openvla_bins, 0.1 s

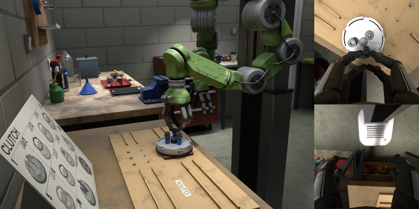R 212 20 1336, 4 96 26, 38 23 -90, 126, tips 18 -74 147, 18 74 147, -18 74 147, -18 -74 147. L 75 82 987, 4 97 26, -79 -13 60, 15, tips 18 15 147, 18 -16 147, -18 -7 143, -18 7 143. Base. Camera 430, -4 -96 -26

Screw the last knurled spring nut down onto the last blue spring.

128 128 128 128 128 128 255 128 128 128 128 128 128 128 128 128 128 128 128 127 128 129 127 97 120 34 128 128 128 128 127 128 128 128 128 128 128 128 128 128 128
